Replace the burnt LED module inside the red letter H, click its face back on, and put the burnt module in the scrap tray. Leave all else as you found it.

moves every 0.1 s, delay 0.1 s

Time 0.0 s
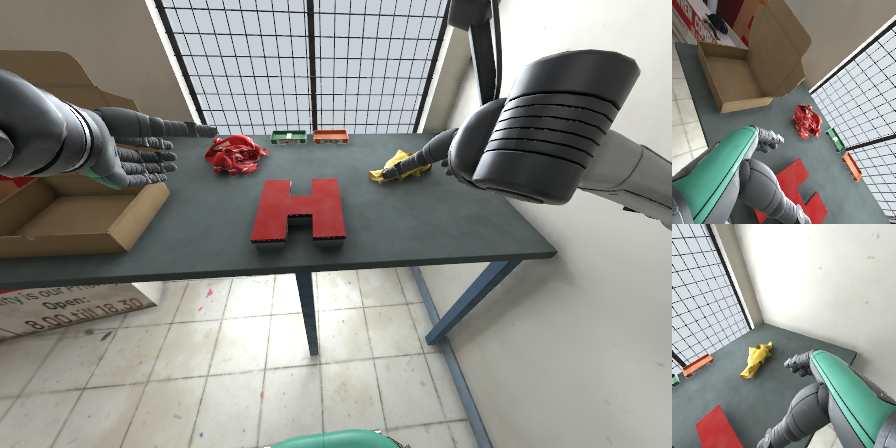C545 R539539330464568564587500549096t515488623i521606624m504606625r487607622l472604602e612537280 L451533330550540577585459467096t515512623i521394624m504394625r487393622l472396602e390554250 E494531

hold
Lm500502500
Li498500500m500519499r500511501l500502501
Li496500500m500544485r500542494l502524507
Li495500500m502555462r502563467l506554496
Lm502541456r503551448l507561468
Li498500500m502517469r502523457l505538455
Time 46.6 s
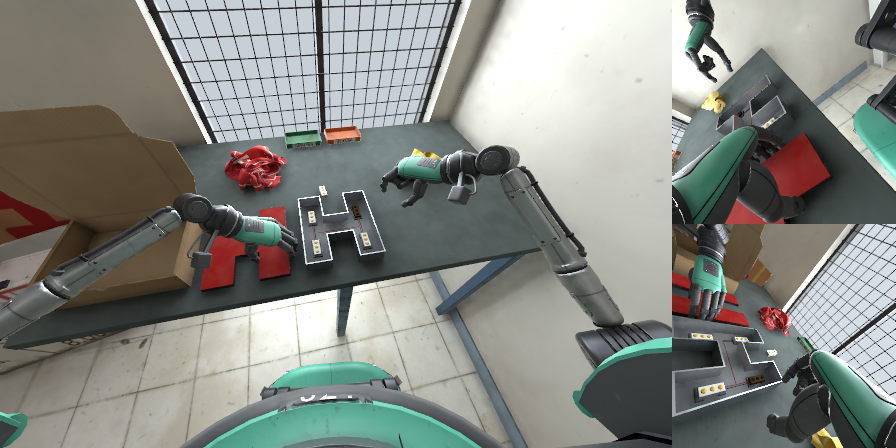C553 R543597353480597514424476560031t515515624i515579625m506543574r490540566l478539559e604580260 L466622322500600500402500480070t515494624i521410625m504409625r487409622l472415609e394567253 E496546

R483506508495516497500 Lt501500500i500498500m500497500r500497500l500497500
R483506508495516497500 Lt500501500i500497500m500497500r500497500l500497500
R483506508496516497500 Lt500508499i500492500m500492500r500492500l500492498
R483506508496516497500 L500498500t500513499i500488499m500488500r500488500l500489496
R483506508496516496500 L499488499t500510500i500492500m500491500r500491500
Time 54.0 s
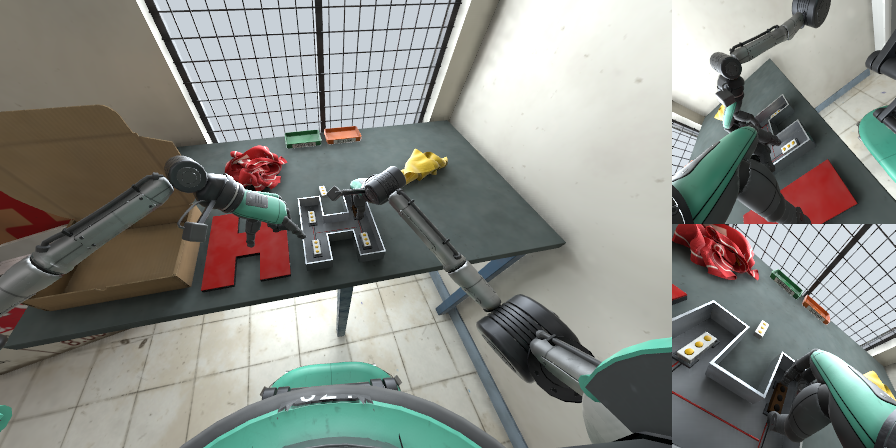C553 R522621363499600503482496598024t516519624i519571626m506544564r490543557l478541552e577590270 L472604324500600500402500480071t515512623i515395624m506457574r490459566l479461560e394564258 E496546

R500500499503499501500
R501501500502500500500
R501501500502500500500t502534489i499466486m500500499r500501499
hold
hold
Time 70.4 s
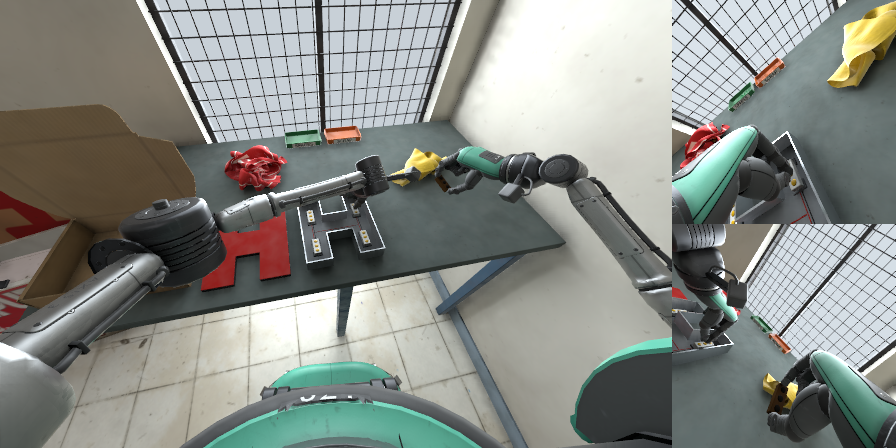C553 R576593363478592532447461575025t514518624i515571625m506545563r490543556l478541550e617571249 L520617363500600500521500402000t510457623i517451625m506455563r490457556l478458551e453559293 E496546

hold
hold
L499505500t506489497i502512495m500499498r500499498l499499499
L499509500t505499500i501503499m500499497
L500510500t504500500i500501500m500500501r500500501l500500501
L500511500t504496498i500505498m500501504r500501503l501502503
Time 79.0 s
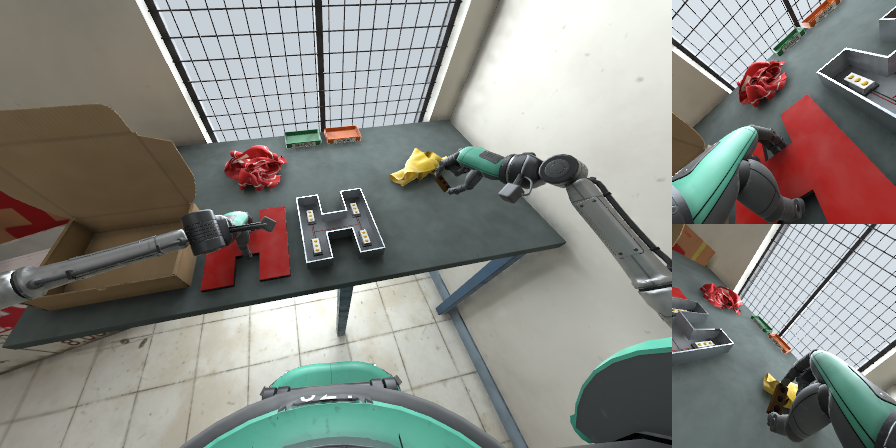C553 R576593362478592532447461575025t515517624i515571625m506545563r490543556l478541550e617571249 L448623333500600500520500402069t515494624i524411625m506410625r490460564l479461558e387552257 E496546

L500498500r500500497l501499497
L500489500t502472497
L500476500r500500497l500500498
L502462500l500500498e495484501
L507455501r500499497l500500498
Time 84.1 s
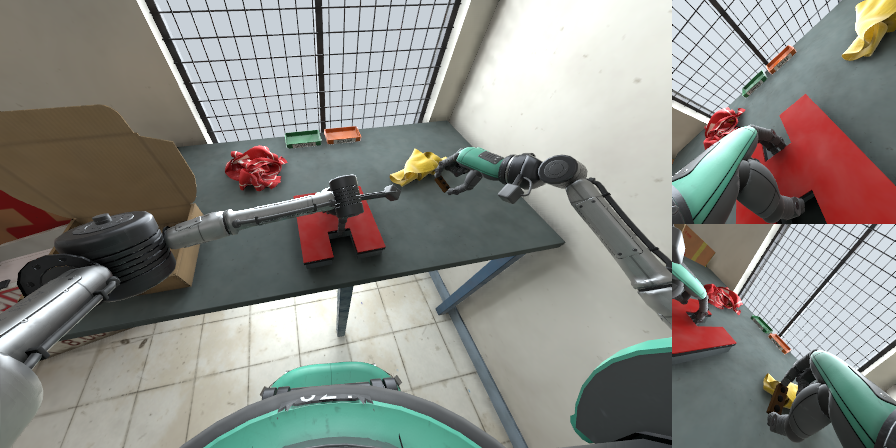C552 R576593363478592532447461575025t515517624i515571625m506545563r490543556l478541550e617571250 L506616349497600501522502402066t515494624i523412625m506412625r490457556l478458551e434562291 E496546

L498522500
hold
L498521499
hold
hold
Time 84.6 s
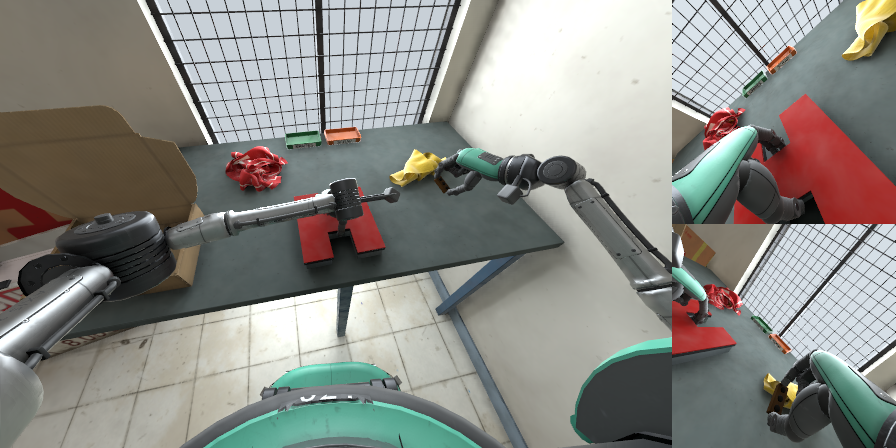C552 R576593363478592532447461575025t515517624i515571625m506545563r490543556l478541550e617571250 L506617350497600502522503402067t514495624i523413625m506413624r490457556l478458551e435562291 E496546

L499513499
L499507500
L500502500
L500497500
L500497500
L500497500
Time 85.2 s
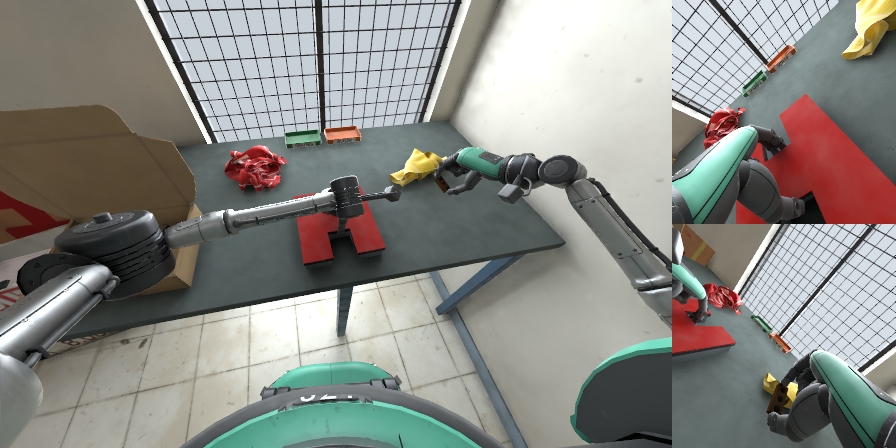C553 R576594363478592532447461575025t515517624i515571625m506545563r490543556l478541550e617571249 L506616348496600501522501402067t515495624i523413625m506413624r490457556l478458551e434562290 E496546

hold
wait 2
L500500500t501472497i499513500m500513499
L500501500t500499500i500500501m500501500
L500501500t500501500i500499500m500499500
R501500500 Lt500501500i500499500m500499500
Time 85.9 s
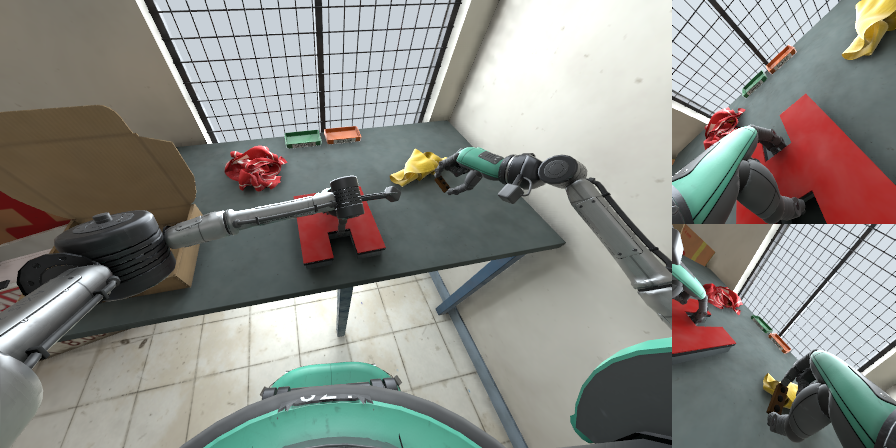C553 R576594363478592532447461575025t515517624i515571625m506545563r490543556l478541550e617571249 L506616349496600501522502402068t515495624i524412626m506412625r490457556l478458551e434562290 E496546

R508500502500501497500 Lt500501500i500498500m500498500
R516499504500502493500 L500499499t500501500i500497500m500497500
R525498506499504489500 L500490499t500508499i500492500m500492500r500500503l500501503
R531498508499505487500 L499478500t500510499i500491500m500487500r500501504
R535497509499506485500 L494467499501501500500t500509500i500491500m500489501r500502507l501502506e490486505
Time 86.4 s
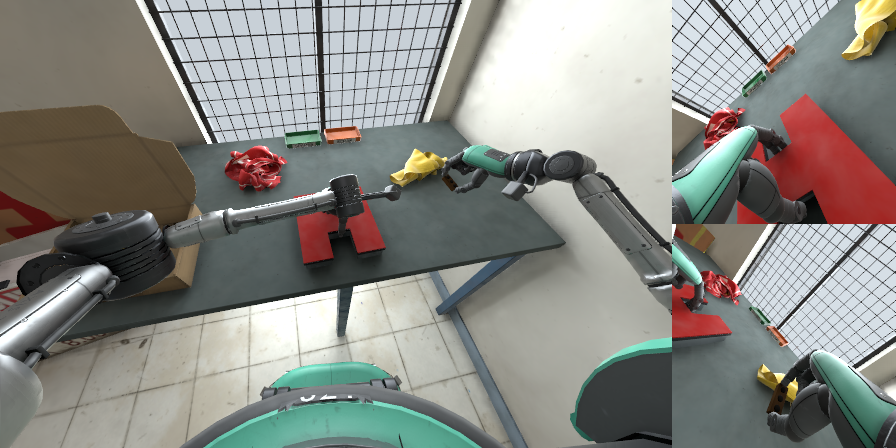C553 R583593364487594532446467577025t515517624i515571625m506545563r490543556l478541550e619568250 L506615348497600500522501402078t515500624i524407626m506407625r490457556l478459551e434561290 E496546

R536497509499506484500 L487463498502502500500t500504500m500495500e481484503
R536497509499506484500 L472471497505505500500t500500501i500499500m500501501r500500503l500500503e465488494
R536498509499506484500 L458482495507509499500i500502500m500503500r500500502l500500502e449491482
R536497509499507484500 L451489494509510499500t500499500m500502500r500500502l500500502e442492473
R535497509499506484500 L450491494509510499500t500499500e444490467
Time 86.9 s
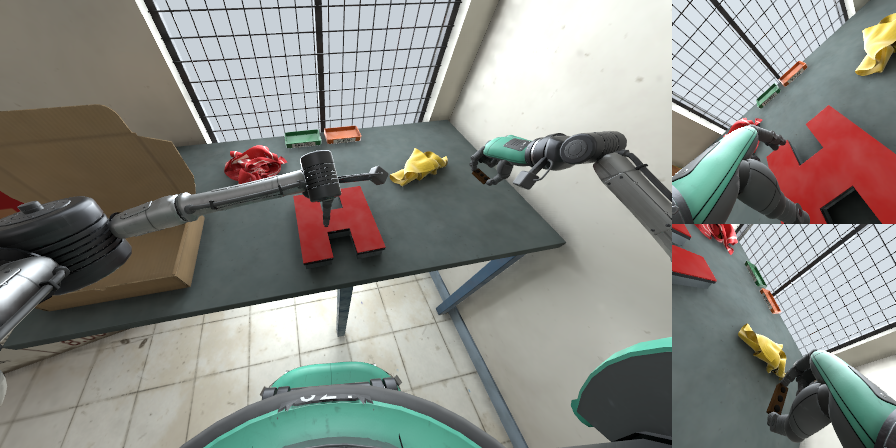C553 R604592369518594530447484584025t515517624i515571625m506545563r490543556l478541550e622561254 L495599347497600508514508401094t515508624i524399626m506399626r490459564l478460558e419555288 E496546

R534498509499506485500t500521496i503478493 L451492494509510499500r500500502e447488462
R532498508499505486500 L451491495509510499500r500501501
R524499506499504490500 L451492494509510500500
R516498504500503493500 L451491494509510499500
R508499502 L453492495509509499500
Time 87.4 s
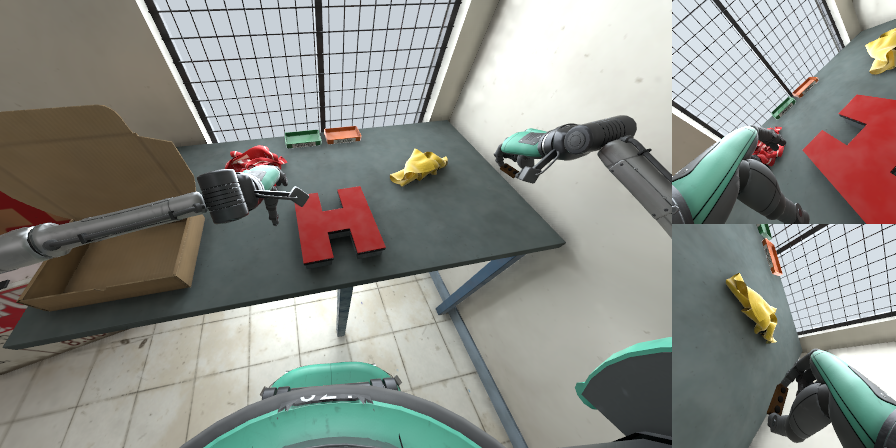C553 R623591373544587524454499589025t513517624i514570625m506545563r490543556l478541550e622558258 L468594345502597526495526404092t515507624i524400626m506400625r490460566l478460559e391548266 E496546

L457493496508508499500
R500500500500500499500 L467494497506507500500
L478496497504505500500
Rt503522496i504480494 L489499499
L496500500
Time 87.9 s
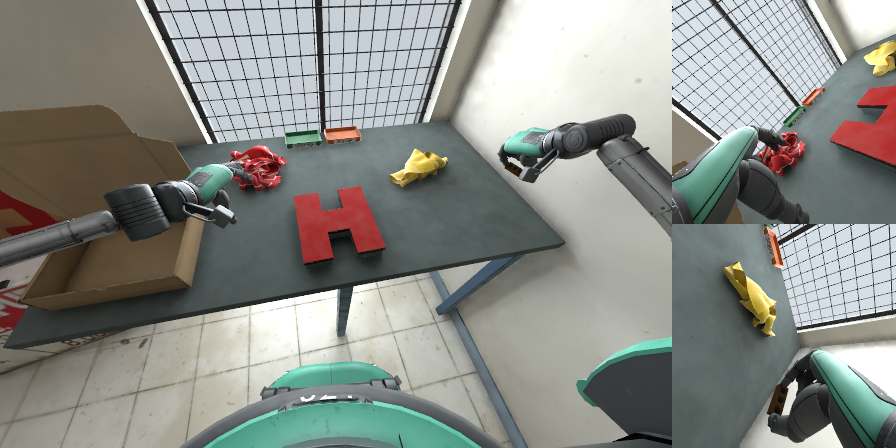C553 R625590374548585524455500589025t513517624i514570625m506545563r490543556l478541550e622558259 L448590343507592538482538409092t515507624i524400626m506400625r490460566l479460559e379539245 E496546

hold
hold
hold
B500497505
B499492514
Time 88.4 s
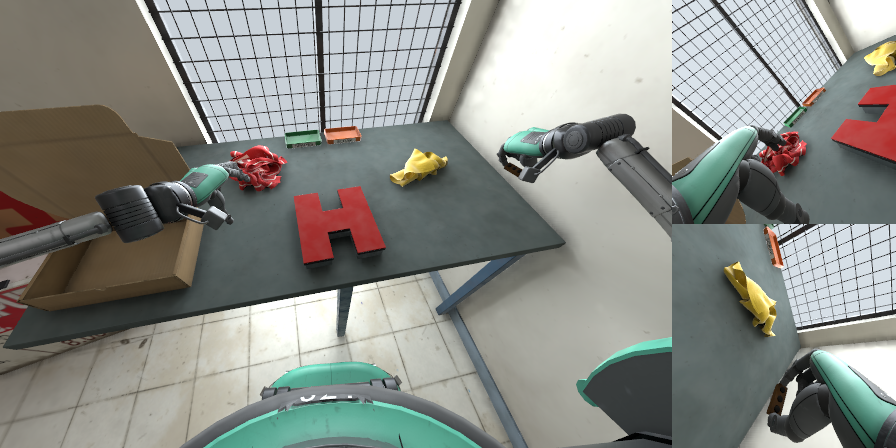C553 R625591374548585524455500589025t514517625i516570625m506545563r490543556l478541550e622558259 L447590343508592538482539410092t515507624i524400626m506400625r490460566l479460559e379539244 E496546

B499486524
B499481533
B498476542
B498471550
B498467557
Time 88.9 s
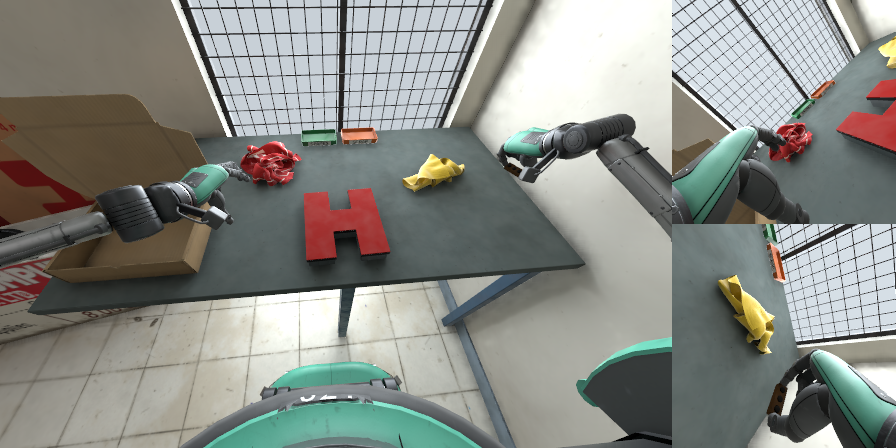C553 R625591374548585524455500589025t514517625i516570625m506545563r490543556l478541550e621558257 L447591343508592538482538410092t515507624i524400626m506400625r490460566l479460559e378539246 E496546

Rt504522496 B498464564
B498461569
B499458574
B499455577
B499454579
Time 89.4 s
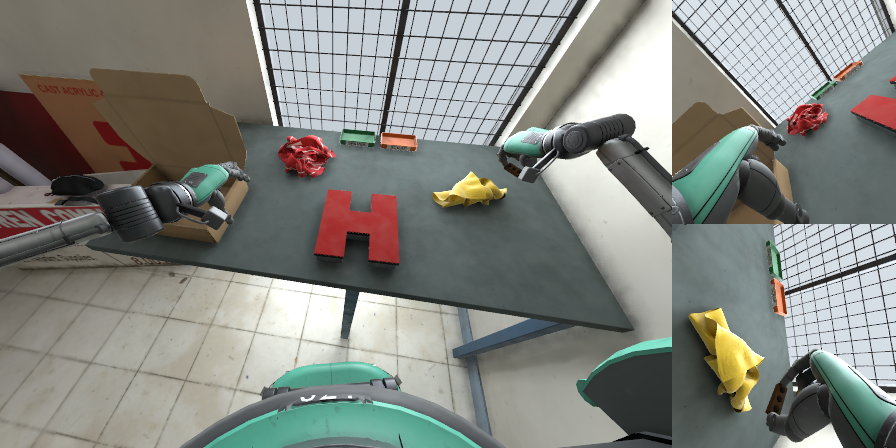C552 R625590374548585524455500589026t516517625i516570625m506545563r490543556l478541550e621558256 L447590343508592538482539410092t515507624i524400626m506400625r490460566l479460559e378539248 E496546

B499454580
B499455580
B498456578
B498457574
B498459570
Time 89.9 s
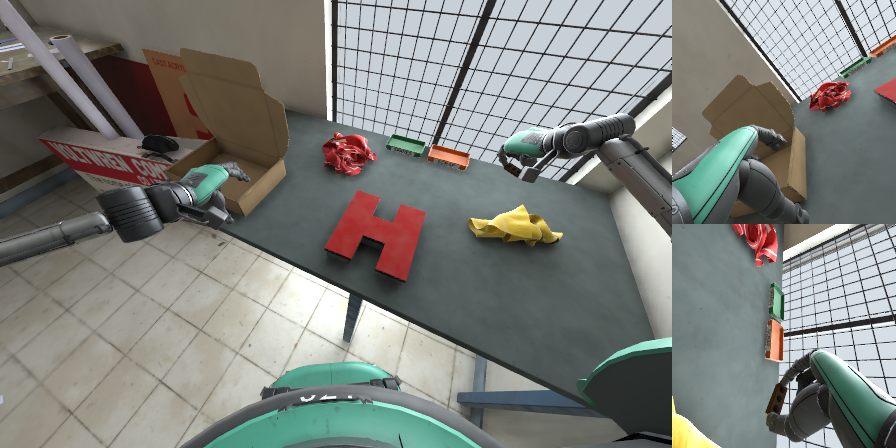C553 R625591374548585523455500589026t516517625i516570625m506545563r490543556l478541550e621558256 L447590343508592538482539410092t515507624i524400626m506400625r490460566l479460559e377539248 E496546

B499463566
B499466560
B498470552
B498475544
B499480536
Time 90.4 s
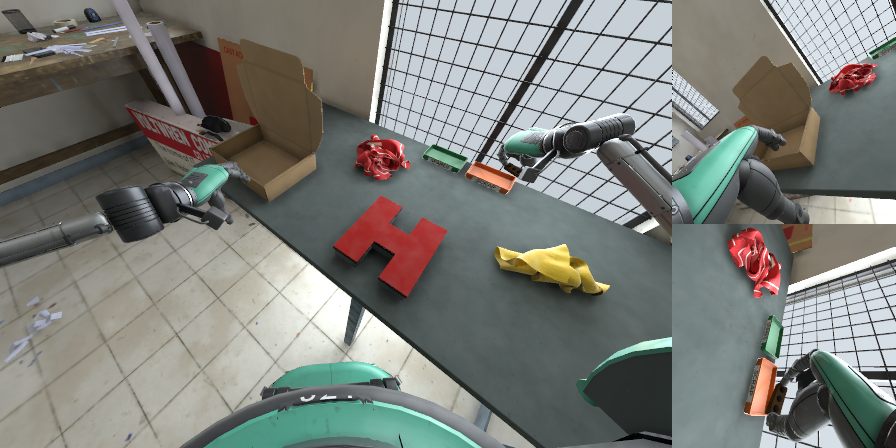C553 R625591374548585523455500589026t516517625i516570625m506545563r490543556l478541550e621558257 L447591343507592538482538410092t515507624i524400626m506400625r490460566l479460559e378539246 E496546

B499485527
B499490517
hold
hold
hold
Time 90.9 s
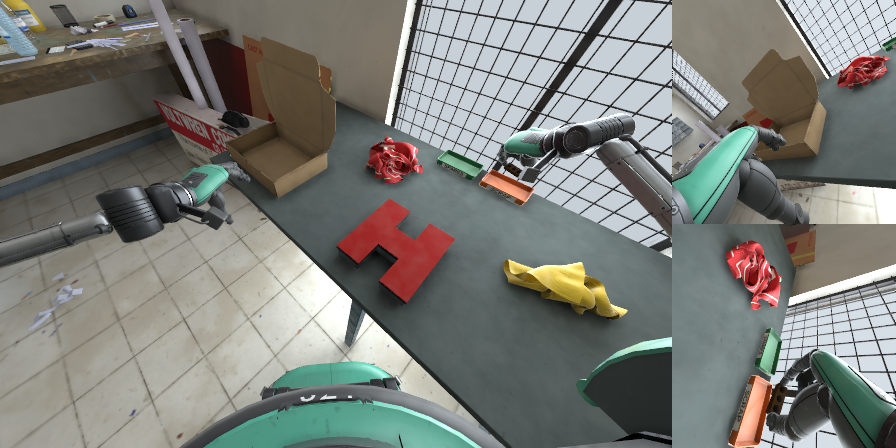C553 R625591374547585523455500589026t516517625i516570625m506545563r490543556l478541550e622558259 L447590343507592538482538410092t515507624i524400626m506400625r490460566l479460559e379539244 E496546

hold
hold
hold
R500499500 L500499500
R500498500e501502500 Le499502500
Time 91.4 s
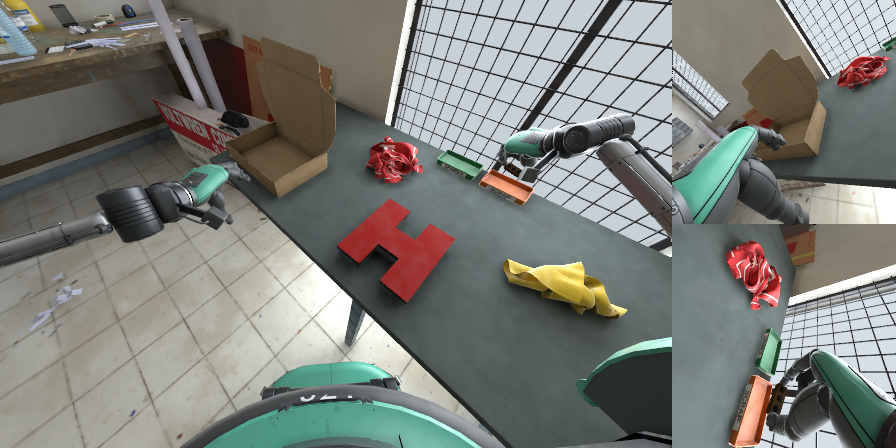C553 R625591374548585524455500589026t516517625i516570625m506545563r490543556l478541550e622558259 L447590343507592538482538410092t515507624i524400626m506400625r490460566l479460559e379539244 E496546

Re503505501 L500498500e498506499
R500499500e504508501 Le498509499
Re504510502 Le497510499
Re504511502 L500498500e497512499
R500499499e505511502 Le497513499
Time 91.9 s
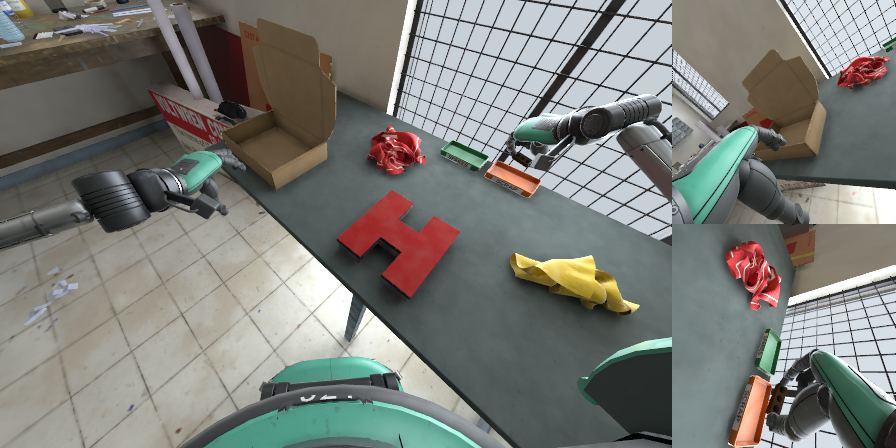C554 R625583371548585524455500589026t516517625i516570625m506545563r490543556l478541550e624554257 L447583341508592538482538410092t515507624i524400626m506400625r490460566l479460559e379535241 E496546

Re505511503 L500499499e497513500
R500500500e504510503 L500500500e498512500
Re502508503 L500500500e499510500
R501499500 L500500500e499506500
hold
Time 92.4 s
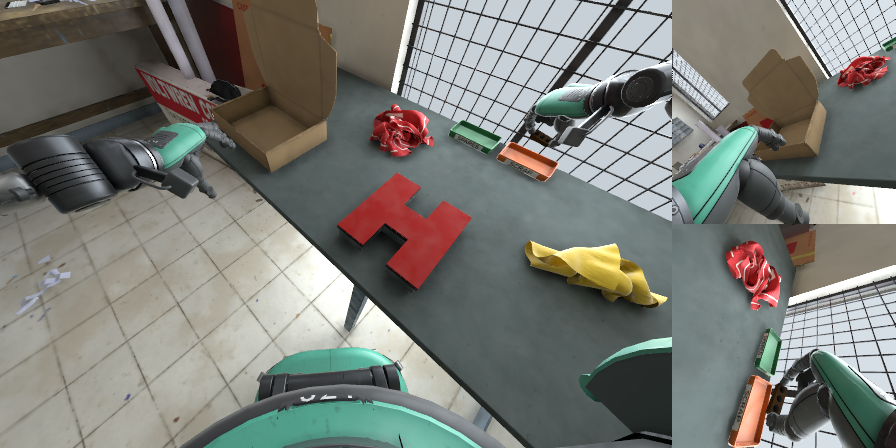C557 R626573367548585524455500589026t516517625i516570625m506545563r490543556l478541550e626550254 L448573336508592538482538410092t515507624i524400626m506400625r490460566l479460559e378532237 E496546

hold
hold
hold
hold
R502509497500501500500 L500500500
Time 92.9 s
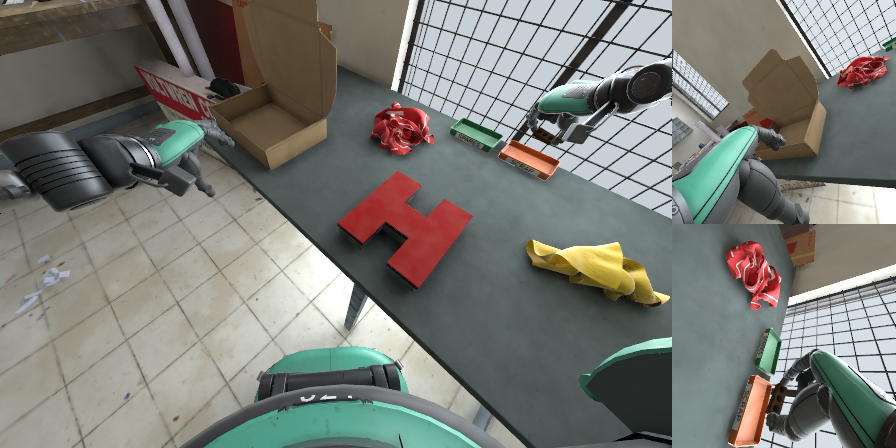C557 R626572367548585524455500589026t516517625i516570625m506545563r490543556l478541550e626550254 L448573336508592538482539410092t515507624i524400626m506400625r490460566l479460559e378531237 E496546

R505518495500503500500
R512523503
R519524514500502500500
R522523521
R523521524
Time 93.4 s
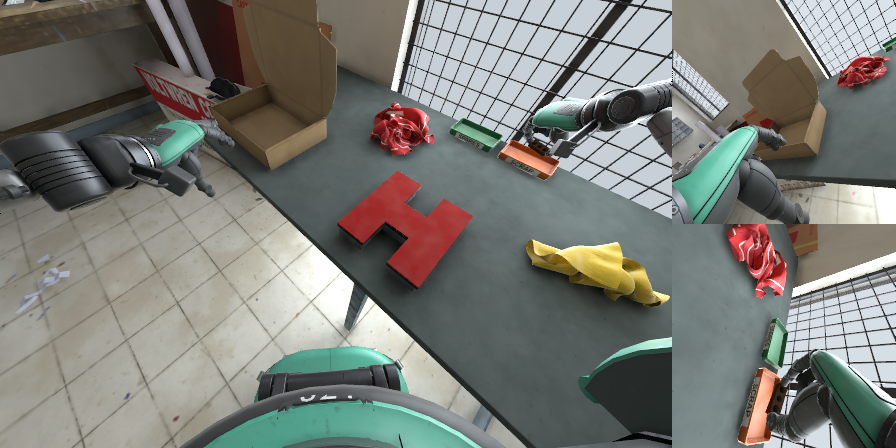C557 R632583370548585522459500591026t516517625i516570625m506545563r490543556l478541550e625553254 L448572336508592538482539410092t515507624i524400626m506400625r490460566l479460559e378531237 E496546

R522519524
R521517522
R516513517
R511509512
R506504507
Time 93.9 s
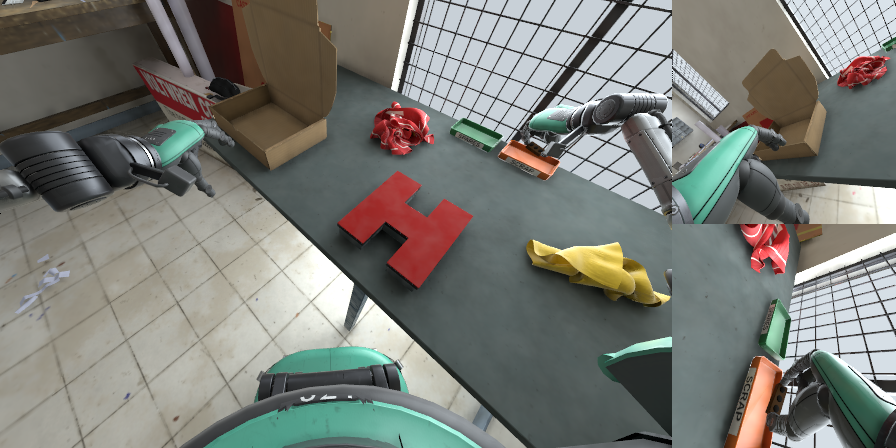C557 R643592380548585521459501591026t516517625i516570625m506545563r490543556l478541550e617557266 L448573336508592538482539410092t515507624i524400626m506400625r490460566l479460559e378531237 E496546

R502501502
hold
hold
R505507501
R510514503501500500500
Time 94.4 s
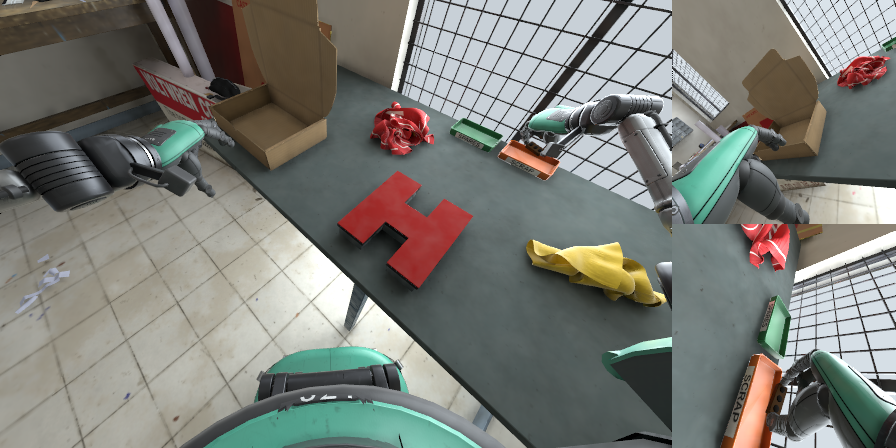C557 R644593382548585522459500591026t516517625i516570625m506545563r490543556l478541550e616557269 L448573336508592538482539410092t515507624i524400626m506400625r490460566l479460559e378532237 E496546

R509516503
R506514502
R503511501
R501510501
R500510500
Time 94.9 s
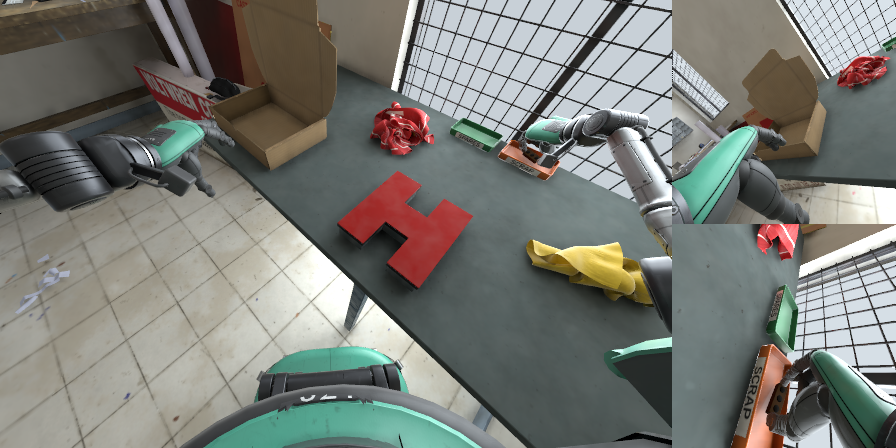C557 R647601383548585522458500591026t516517625i516570625m506545563r490543556l478541550e614559271 L448573336508592538482539410092t515507624i524400626m506400625r490460566l479460559e378531237 E496546

R500509500
R500507499
hold
Rt505522496i502480494
hold
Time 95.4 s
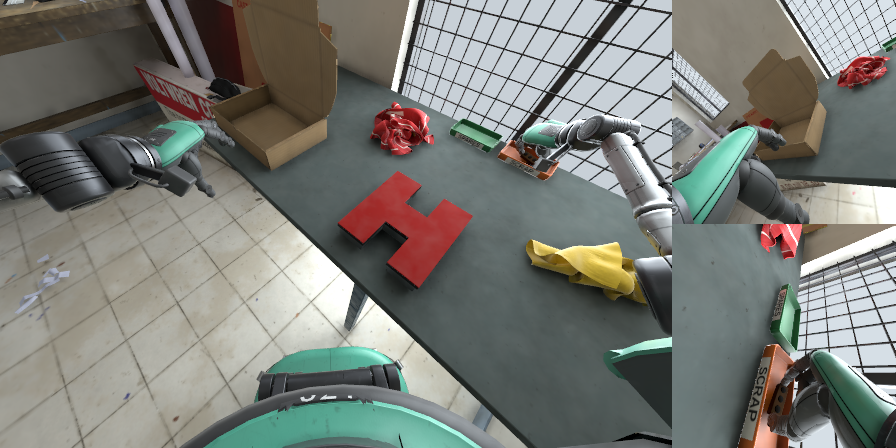C557 R648603383548584523459499591025t514517625i516570625m506545563r490543556l478541550e613560271 L448573336508592538482539410092t515507624i524400626m506400625r490460566l479460559e378532237 E496546

Rt504517497i501485496
R501502499t501506499i501495499
R501500500t500499500i501500500
R501499500t500498500i501501500
Rt500498500i501501500
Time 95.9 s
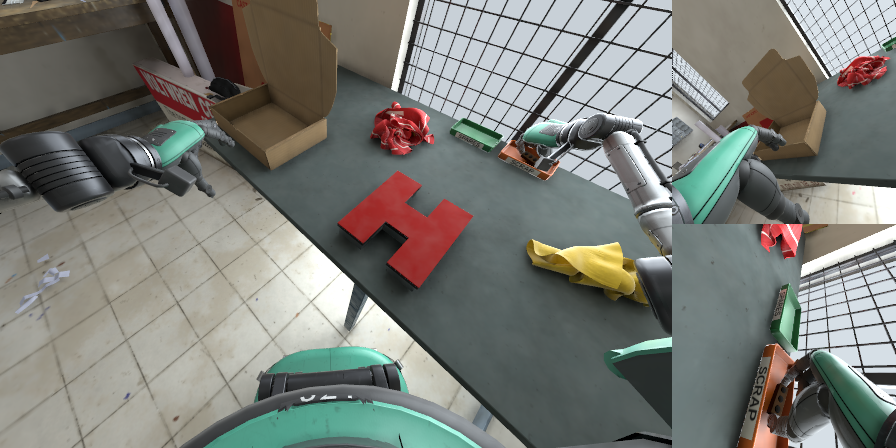C557 R648603383548585522458500591028t514515624i515571625m506545563r490543556l478541550e613559271 L448573336508592538482539410092t515507624i524400626m506400625r490460566l479460559e378532237 E496546

Rt500498500i500502500
R499497500t500495500i500507500m500499502r500499501l500499501
R498488499t501493500i500511500m500499506r500500503l501497503
R495477496t501496500i500509500r500499505l500499504
R487469489m500500506r500497505l501499503
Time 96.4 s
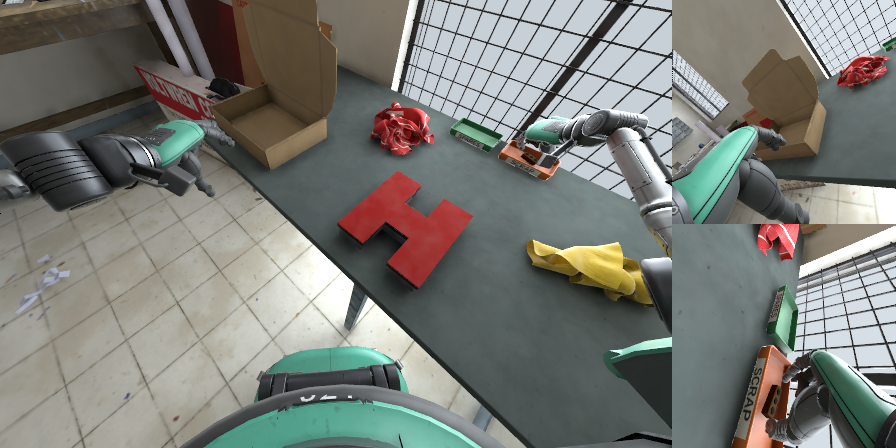C557 R647599382548585522459500591038t514509624i516581625m506544566r490543558l478539552e614559270 L448573336508592538482539410092t515507624i524400626m506400625r490460566l479460559e378531237 E496546

R479466481i499502500m500500506r500498505l501500505
R472470472t500495500i499507500r500499504
R467477465t500491500i499511500m500500503l501500503
R465481463i500509500r500500502l500500502
R465482463
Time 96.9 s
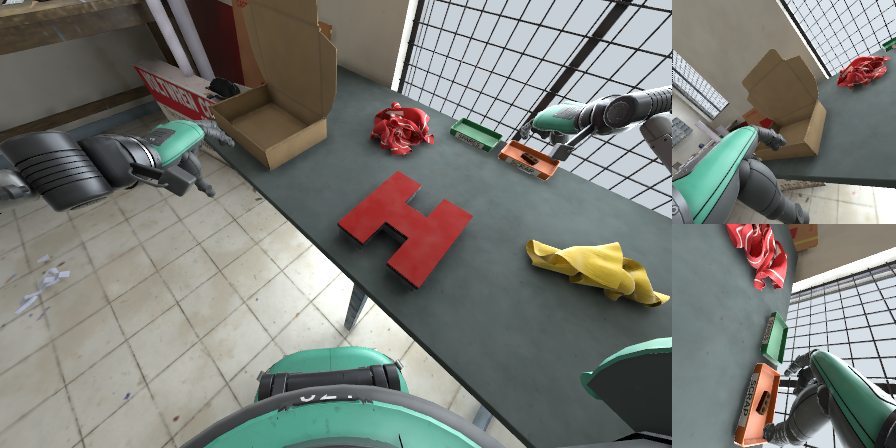C557 R633584369549584523459499591050t514502625i515592625m506544574r490541565l479539558e624554256 L448573336508592538482539410092t515507624i524400626m506400625r490460566l479460559e378532237 E496546

R466482464r500500501l500500501
R468483467
R476487475
R484491483
R493495491
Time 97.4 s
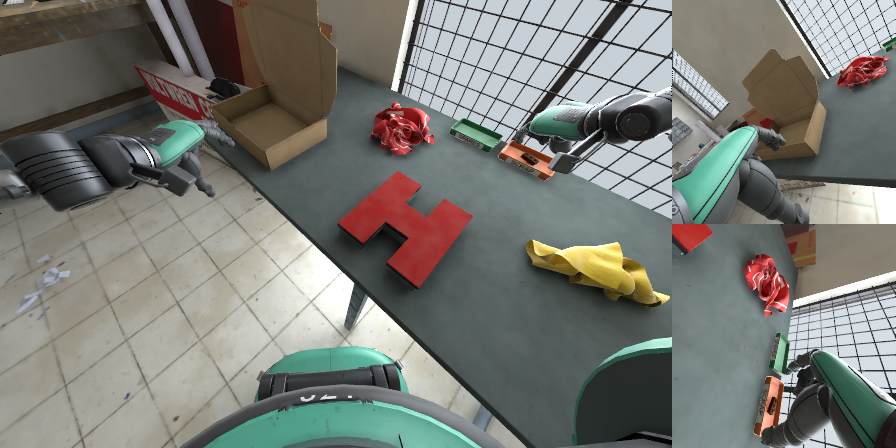C557 R617575353549584523458499591054t515500624i515594625m506544574r490540566l478539559e630547242 L448573336508592538482539410092t515507624i524400626m506400625r490460566l479460559e378532237 E496546

hold
hold
R500500500
hold
hold
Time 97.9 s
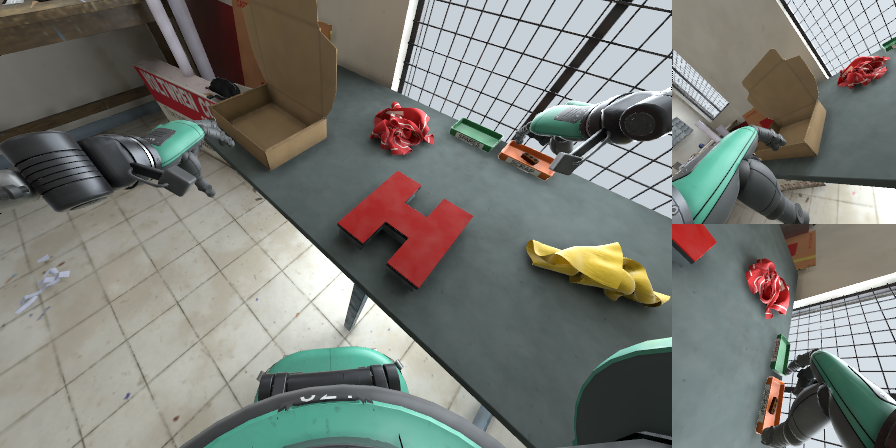C557 R616574352548585523459499591054t515500624i515594625m506544574r490540566l478539559e630548241 L448573336508592538482539410092t515507624i524400626m506400625r490460566l479460559e378531237 E496546

hold
hold
hold
hold
hold
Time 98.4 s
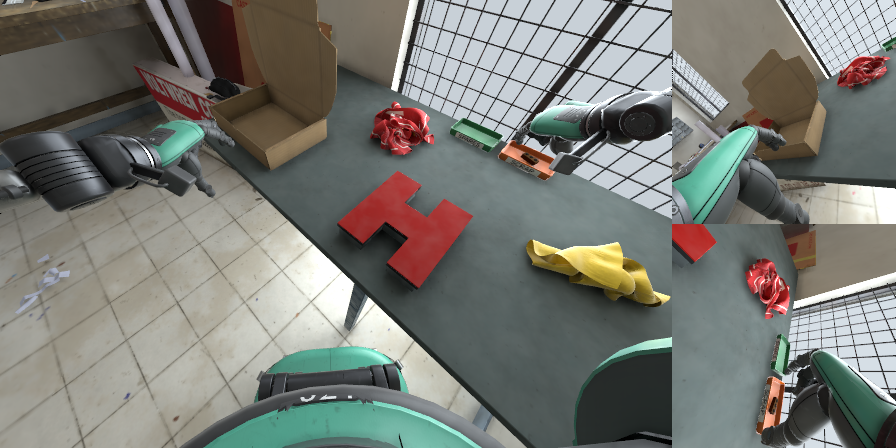C557 R616574352548585523459499591054t515500624i515594625m506544574r490540566l478539559e630548241 L448573336508592538482539410092t515507624i524400626m506400625r490460566l479460559e378532237 E496546

done
